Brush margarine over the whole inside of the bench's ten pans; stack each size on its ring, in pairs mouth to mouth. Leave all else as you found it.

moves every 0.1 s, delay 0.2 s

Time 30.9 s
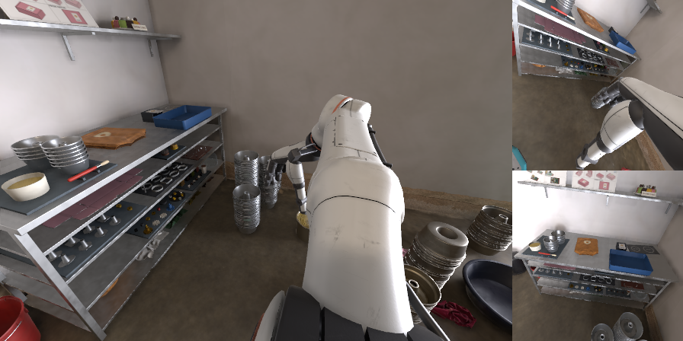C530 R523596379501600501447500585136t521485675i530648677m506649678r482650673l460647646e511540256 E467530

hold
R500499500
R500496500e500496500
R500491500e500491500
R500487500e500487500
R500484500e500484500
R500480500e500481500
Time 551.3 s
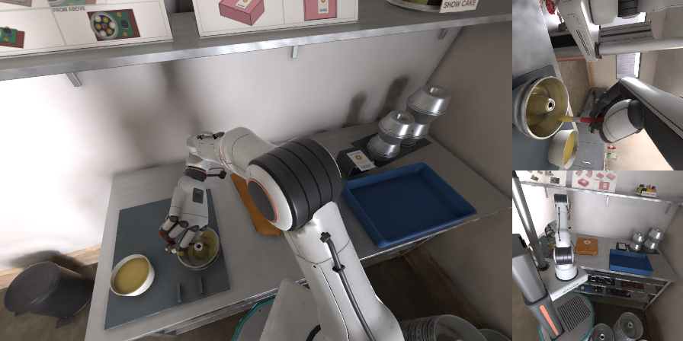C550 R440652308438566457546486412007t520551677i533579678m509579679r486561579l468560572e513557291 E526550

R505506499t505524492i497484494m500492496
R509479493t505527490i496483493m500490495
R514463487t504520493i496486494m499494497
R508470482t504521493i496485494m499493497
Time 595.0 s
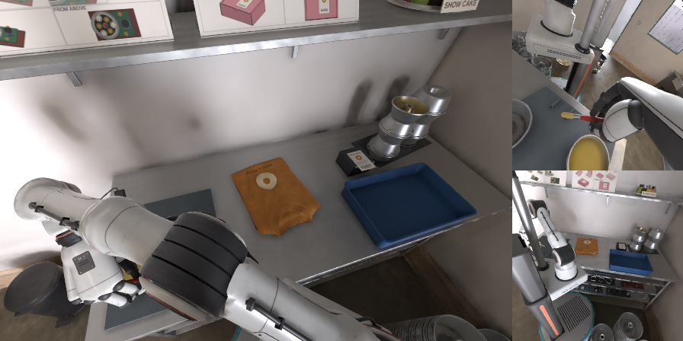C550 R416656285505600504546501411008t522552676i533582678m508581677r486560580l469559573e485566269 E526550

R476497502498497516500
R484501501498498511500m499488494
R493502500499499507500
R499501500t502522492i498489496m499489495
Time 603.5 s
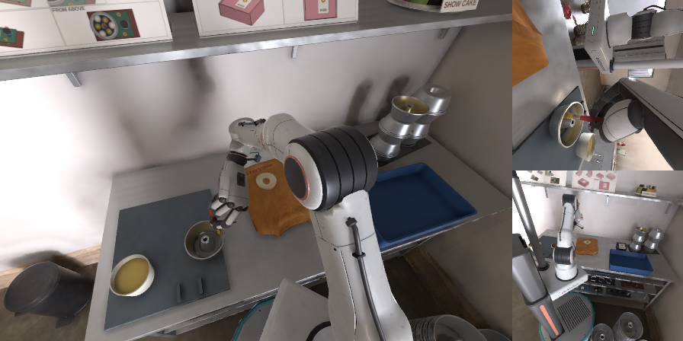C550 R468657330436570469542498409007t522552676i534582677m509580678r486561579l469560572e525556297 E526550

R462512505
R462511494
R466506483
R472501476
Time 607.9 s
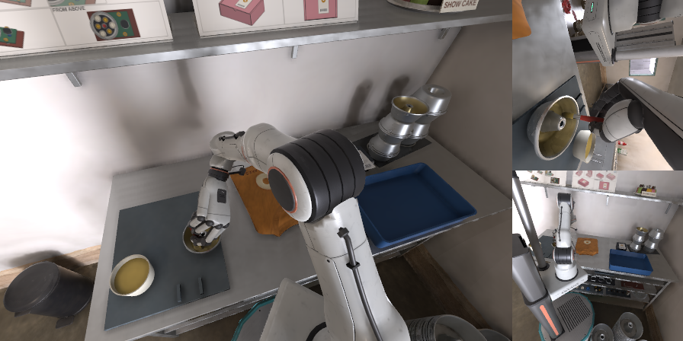C550 R455660320436570470541499409007t522552676i533582678m509580678r486561579l469560572e520555292 E526550

R517500495i499491497
R520509502
R517512512t501517494
R505509518
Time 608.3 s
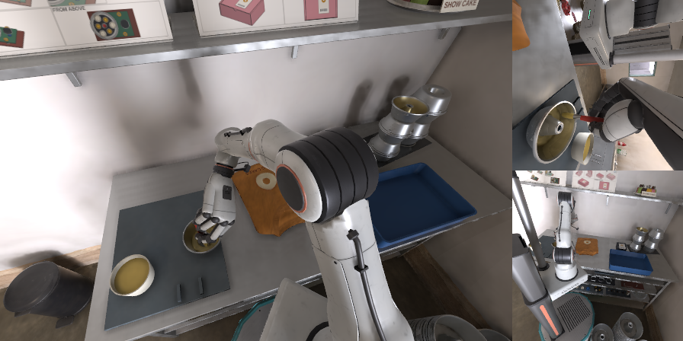C550 R459658320436570470542499409008t521552677i533582677m508580678r486561579l469560572e522553291 E526550

R494501516t501518493i498490496m500492496
R491490508t501521493i497489496m500491496
R494483502t501519493m500492496
R500489507t501518494i498490497
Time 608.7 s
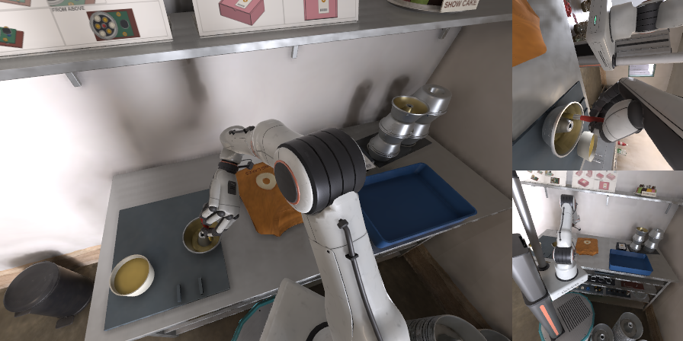C550 R461661326436570469542498409008t522552676i534582677m509580678r486561579l469560572e522557296 E526550

R505501516t501517495i499491497m499493497
R498510519t501520493i498489496m499492496
R487513515t501519493i498490496
R482509503t502521493i498489496m500491496
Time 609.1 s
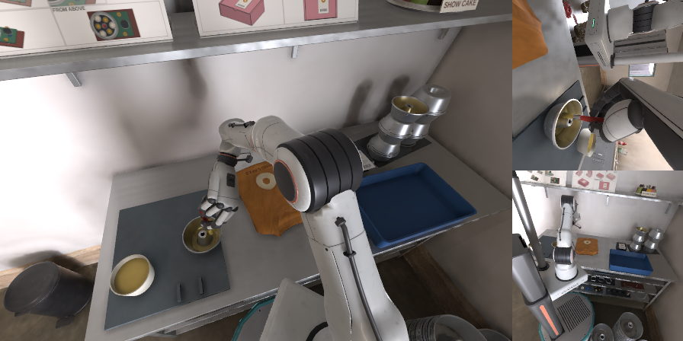C550 R461658332436571469542498409008t521552676i534581678m509580678r486561579l469560572e522558297 E526550

R484501492t502524491i498488495m500490495
R490489489t503525491i497488495m500489495
R498481492t502522492i497489496m499490495
R501477501t503523492
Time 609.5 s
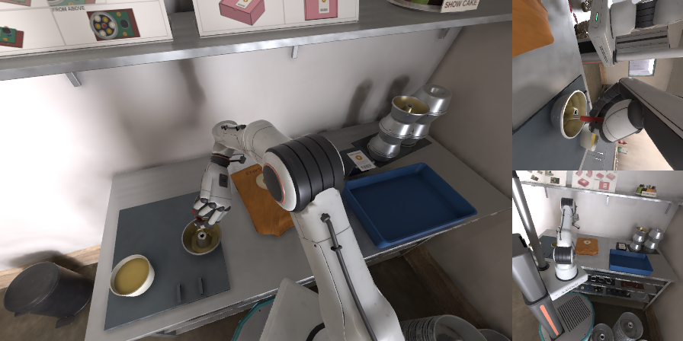C550 R454661332436570469542498409007t521552676i534581677m509580678r486561579l469560572e519563300 E526550

R500478508t502521493m499491496
R499486507t503523491i498488495m500490495
Rt503525491i498487495m500489495
hold
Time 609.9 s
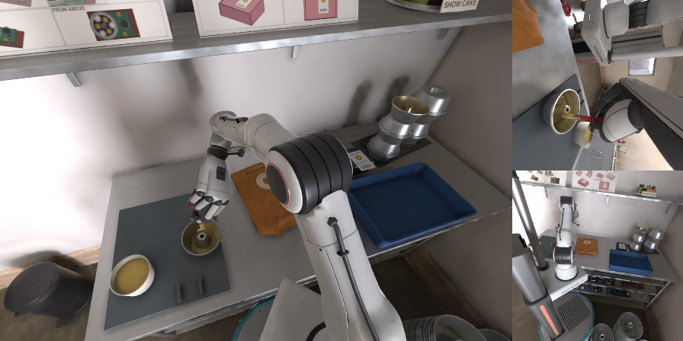C550 R453652334436571470542499409007t521552676i533582677m509580678r486561579l469560572e519560298 E526550

Rt502518494i498490497m499492496
R501497499t502516495i498491497m499493497
R501486497500500499500
R502475494499500496500
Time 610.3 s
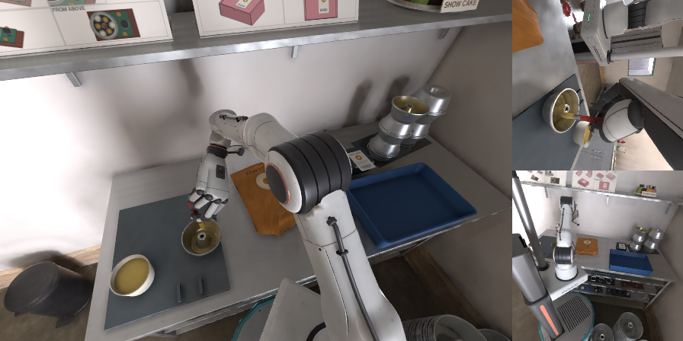C550 R453652334436570469542499409007t521552676i533582677m509580678r486561579l469560572e519560298 E526550

R504478483498499489500
R506491472496498481500t502520493i498490496m500491496
R505500465496497475500t502522492i498488496m499490495
R504506465497497472500t503525491i498487495m499489494l501499501
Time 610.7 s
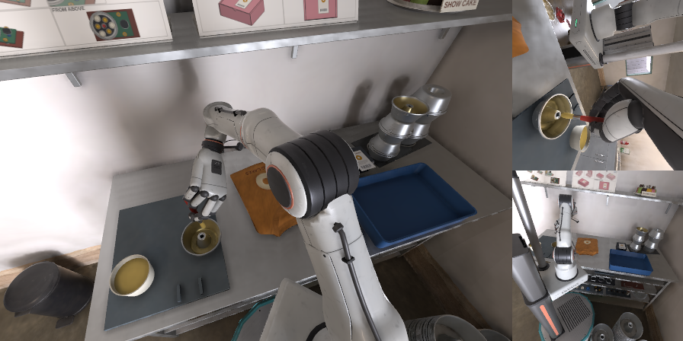C550 R455644329445577468542492409008t521552676i533582677m509580678r486561579l469560572e519557295 E526550

R498513465499496470500
R492521467501496471500
R486530468503496471500
R485536468505496472500t502518494i498491497m500492497
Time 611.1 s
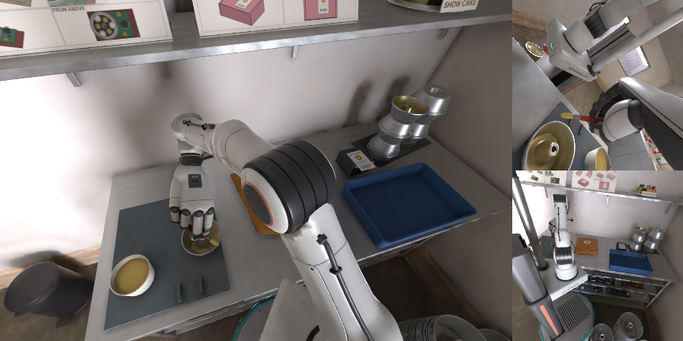C550 R457649315482592464538473412007t521552676i534581677m508580677r486561579l469559572e511557290 E526550

R485539468508495473500t502517495m500493497
R488536469511495475500t502520493i497490496m500492496
R490532469513495476500t503522492i497489496m499490495
R491527469514495478500t503525490i497487495m499489494
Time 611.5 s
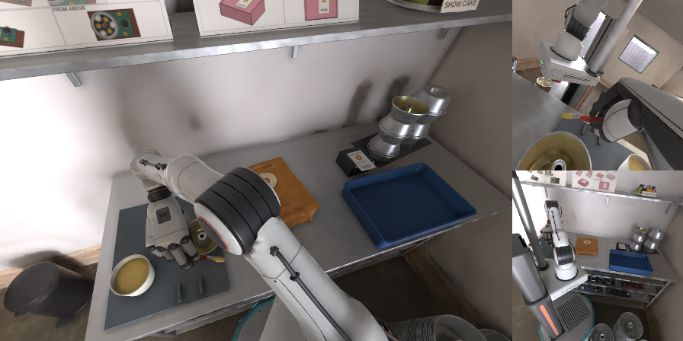C550 R453665302525593473530466411008t521552676i534581677m509580678r486561579l469559572e495569288 E526550

R490523471515496481500t503525491
R490519473514496485500
R492513478511496489500m500489495
R495508484507497493500
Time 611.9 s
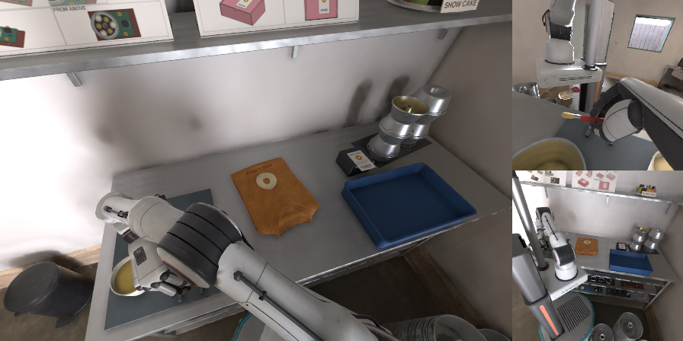C550 R450676290556583495527476407007t521552676i533581677m508580677r486561579l469559572e480581280 E526550

R497504492504499498500
Rt502518494i498490496m499492496
R501499500
Rt502517495i499491497m500493497
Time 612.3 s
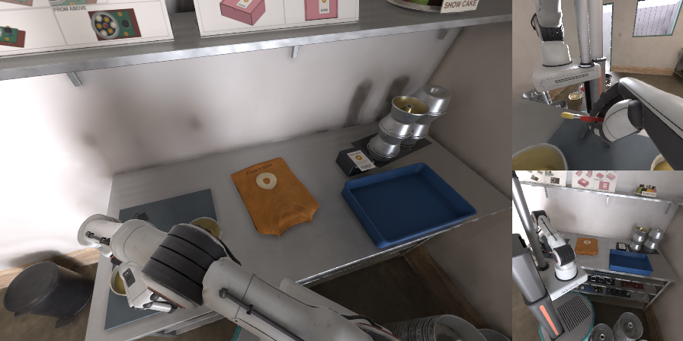C550 R447679285564577506529483406007t521552676i533581677m509580678r486561579l469559572e475586274 E526550

hold
hold
hold
R502499500
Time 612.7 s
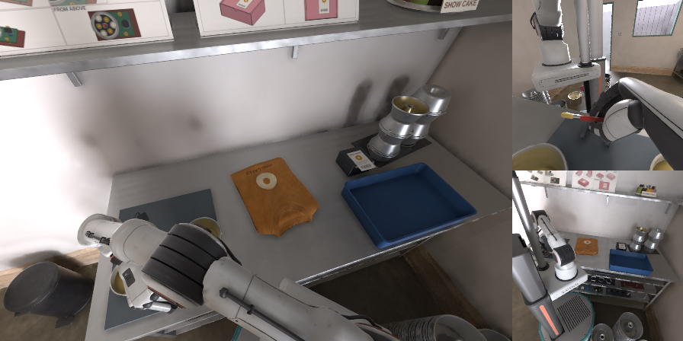C550 R447679285563578505529483406008t521552677i534582677m509580678r486561579l469559572e475586274 E526550

R502499501
hold
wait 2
R502507500
R501514499
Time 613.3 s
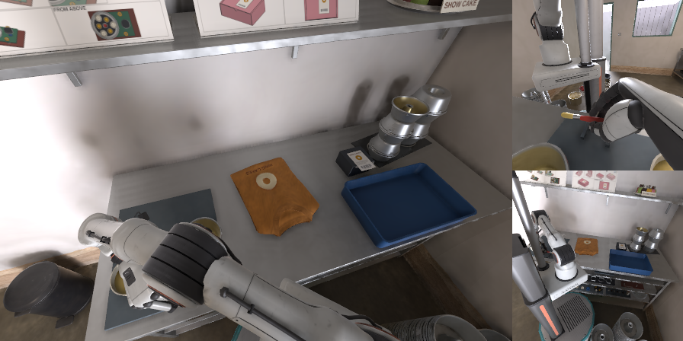C550 R447679285563578505529483406008t521552677i534582677m509580678r486561579l469559572e475586274 E526550

R501516499
R501513500500499500500t502518494i497490497m499492496
R501510500t503521492i497489496m499490495
R501508500t502517494i498491496m499492496
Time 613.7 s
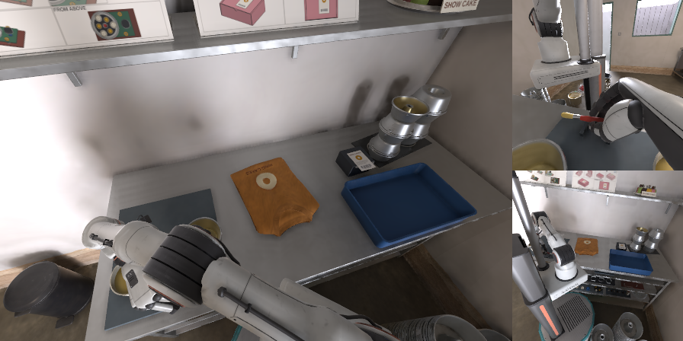C550 R448684285563577505528483406008t521552677i534582677m509580678r486561579l469559572e474589275 E526550

R501504500
hold
Ri498490497
R502500500t502518494
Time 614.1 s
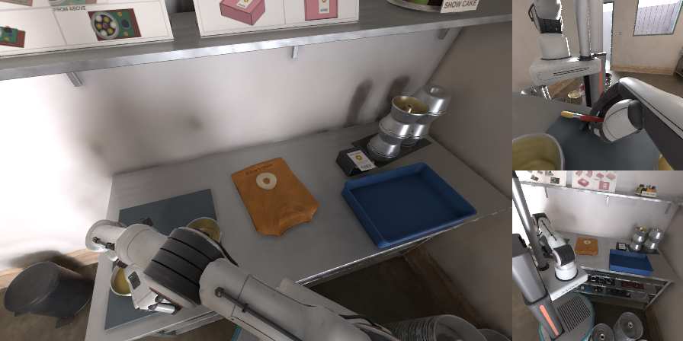C550 R447688285563577505529483406008t522552676i533582677m509580678r486561579l469559572e473592275 E526550

Rt502515495i498492497m500493497
Rt500505499i499497499m500498499
Rt500499500i500501500m500501500
Rt500499500i500501500m500501500
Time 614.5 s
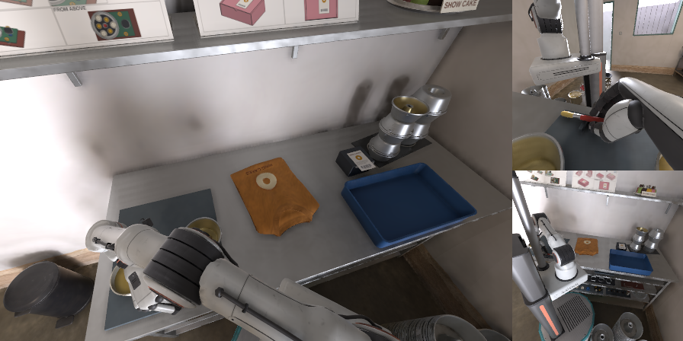C550 R447688285563577505529483406008t522552676i533582677m509580678r486561579l469559572e473591275 E526550

Rt500499500i500502500m500502500
Rt500498500i500502500m500503500
Rt500494500i500506500m500508500r500499502l500499502
Rt500491500i500509501m500511500
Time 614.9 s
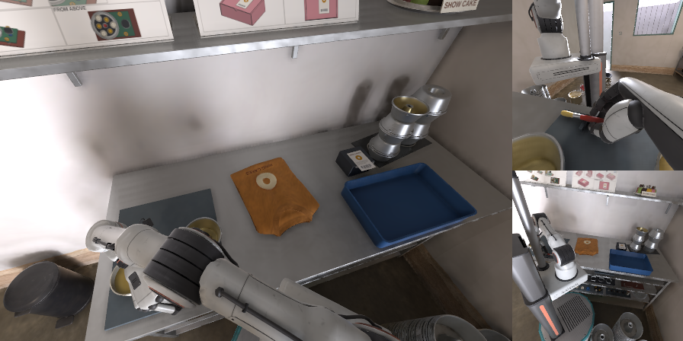C550 R448688285563577505529483406012t521550677i533584677m509582678r486561579l469559572e473591275 E526550

Rt500494500i500506501m500508500r500497508l501497507
Rt500496500i500502500m500503500r500498505l501499504
Rt500497500i500499500r500496506l502497505
Rm500499500r500497505l501498504
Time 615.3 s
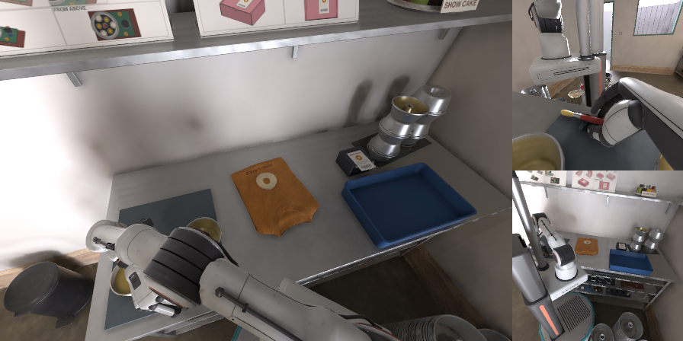C550 R448688285563577505529483406026t522544677i533591678m509591678r486560582l469558574e473591275 E526550

Rt499497500l501498504
R501497500r500500503
R501493500r500501502l500501502
R501488500t500501500r500501502
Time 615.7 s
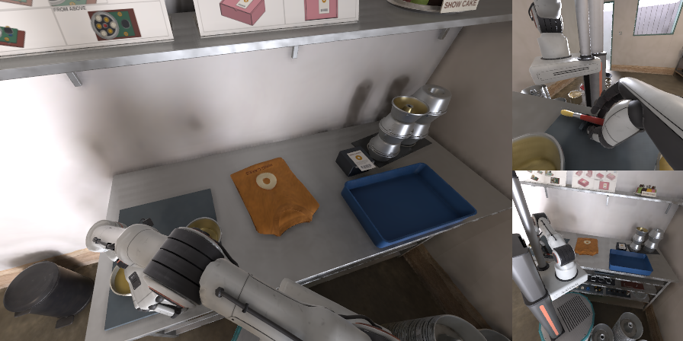C550 R448688285563577505529483406029t522541676i533591678m509592678r486555591l470554582e473591275 E526550

R501486500r500501502l500501502
R501491500
R502497500
R502499500
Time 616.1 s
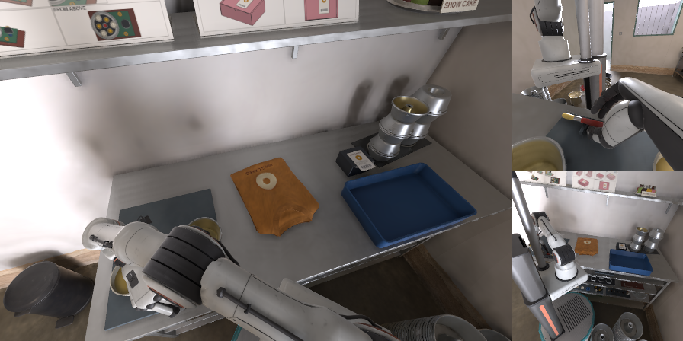C550 R447684285563578505529483406030t521540676i533591678m509592678r486556593l470555584e474589275 E526550

hold
R501497500t500497500i500504500m500503500
R501487501500501501500t500495500i500506500m500505500
R501475505500502503500m500505500
R502468515500506509500
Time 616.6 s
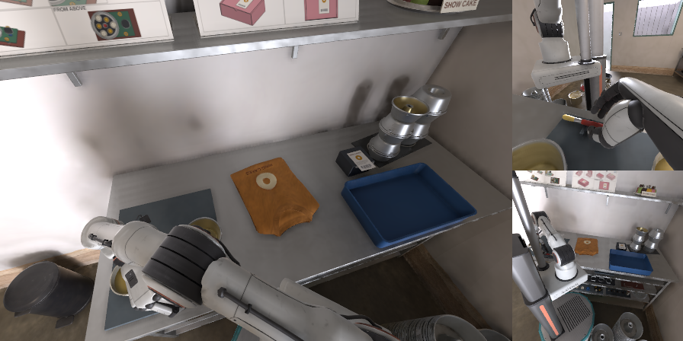C550 R448683285563577505529483406031t521540676i533592678m509592678r486557594l470555585e474588275 E526550

R502468525501510514500
R506472537501513519500
R509480544501514522500
R513488551502515523500
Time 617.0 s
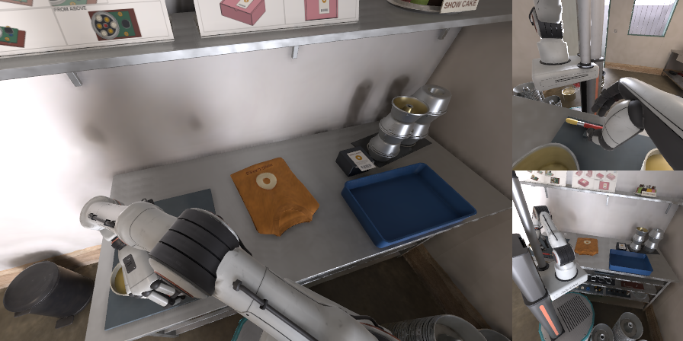C550 R447671291553585501523487404040t521536676i533597678m509597678r486557594l470555585e482576277 E526550

R514496551503514523500
R514499544504512521500
R513499536505510517500
R510498526504508513500
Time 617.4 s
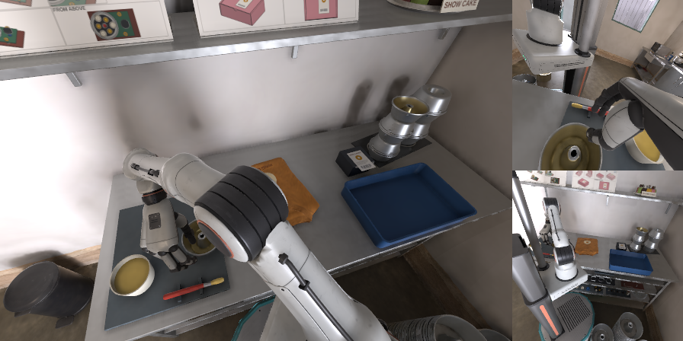C550 R449666309526596495507493400040t521536676i533597678m509597678r486557594l470555585e499562285 E526550

R507498517503505509500
R504498508
R502499502502500501500
R500499499501500500500
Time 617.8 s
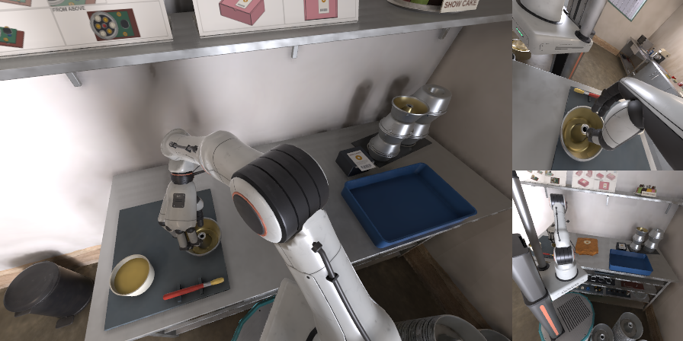C550 R453666324501600499492499400040t521536676i533597678m509597678r486557594l470555585e509556287 E526550

hold
hold
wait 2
R500500499
R500500498
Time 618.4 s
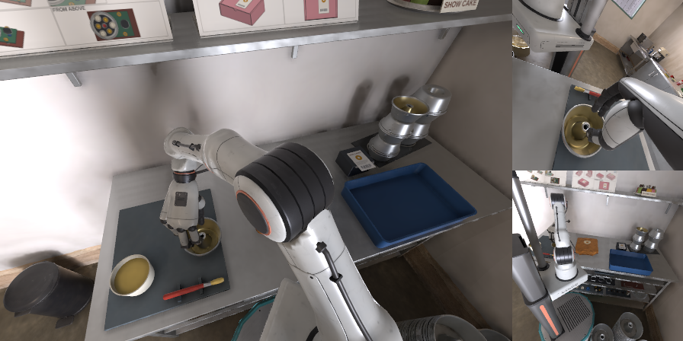C550 R453666325500600500492500400040t521536676i533597678m509597678r486557594l470555585e510556287 E526550

hold
hold
hold
R501507500
R501515501
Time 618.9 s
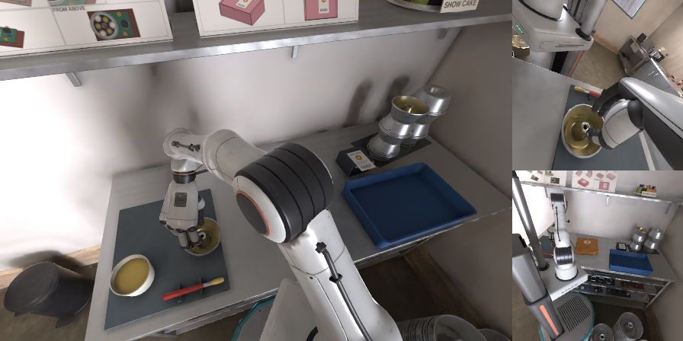C550 R453666324500600500492500400040t521536676i533597678m509597678r486557594l470555585e509556287 E526550

R502520501
R502520500
R502519499
R501517499
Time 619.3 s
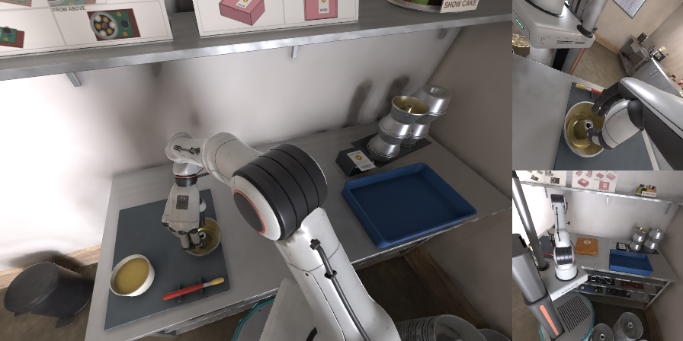C550 R453672325500600500492500400040t521536676i533597678m509597678r486557594l470555585e508558289 E526550

R501515499
R501513499
R501508499
hold
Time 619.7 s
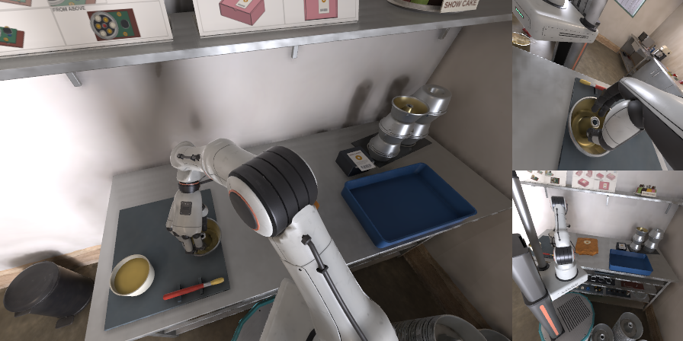C550 R453680325500600500492500400040t521536676i533597678m509597678r486557594l470555585e506561291 E526550

hold
hold
hold
Rt500503500i500497500m500498500
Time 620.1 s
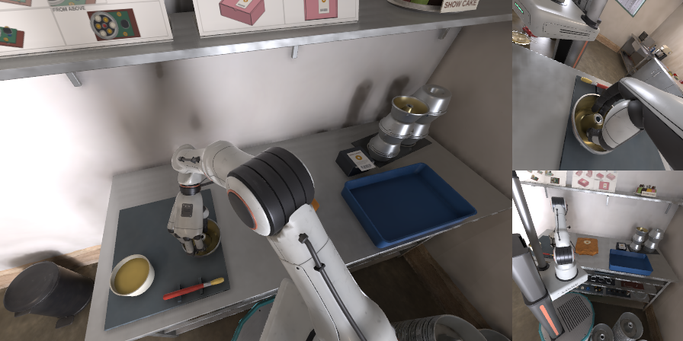C550 R453682325500600500492500400040t521536676i533597678m509597678r486557594l470555585e506562292 E526550

Rt500505500i500495500m500495500
Rt500505500i500495500
Rt500504500i500495500m500496500
Rt500499500i500495500m500501500
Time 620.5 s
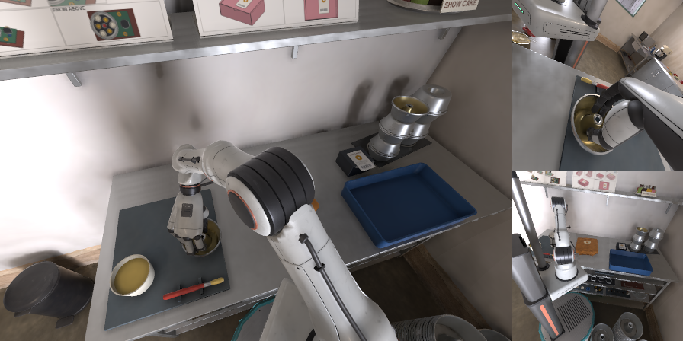C550 R453682325500600500492500400035t521538676i533595678m509595678r486557594l470555585e506562292 E526550

Ri500495500m500501500
Rt501506499i500497499m500496499r500500499l501500499
Rt502519495i499494497m500491497r500501496l501501497
Rt502524493i499492496m500489496r500500496l501501496
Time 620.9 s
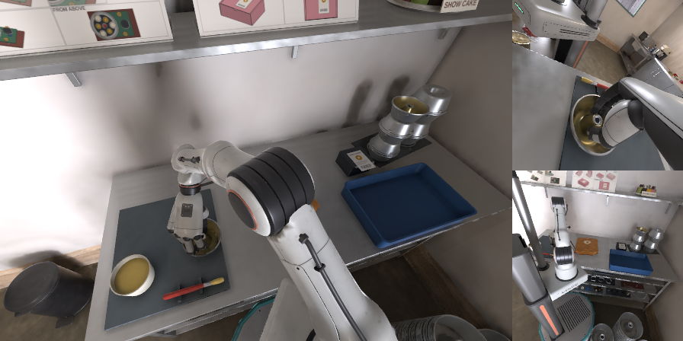C550 R453682325500600500492500400032t521539677i534590679m509594678r486557594l470555585e506562292 E526550

Rt502519495i499492498m500492497r500500496l501501496
R501497499t502520495i498490498m499491497r500500496l501501496
R501485499t502521494r499500496
R500473500t502522494i498489497m500489497r499501496l500500497
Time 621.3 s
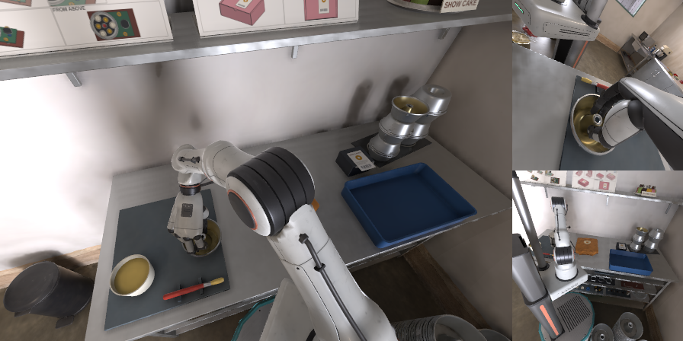C550 R453682325500600500492500400027t522542676i534590677m509591677r486557590l470556581e506562292 E526550

R498466502501502501500t502523493i498487496m500489496r500501496l500500497
R496469505502505503500t502524492i498486495m500488495r500501496l500501497
R491484513505512505500t502527491i498484495m500486494r500501496l500501497
R486501521508518508500t502529490l500501497
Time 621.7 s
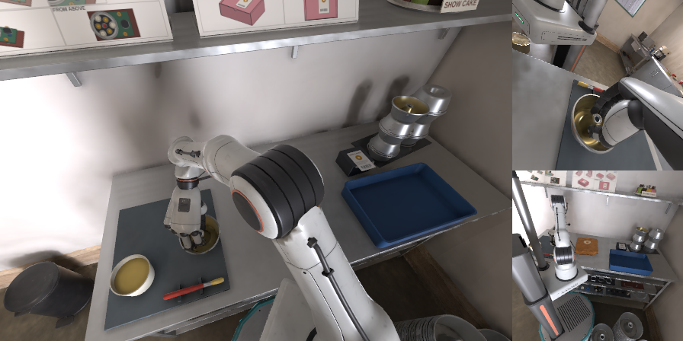C550 R453674325500600500492500400026t522543676i534590678m509591678r486557585l470557577e508558289 E526550

R482509528511521510500r499502498l500501498
R480509532513523512500
R479505533515523512500
R480501531516522511500t504528491i497485495m499485494r500502499
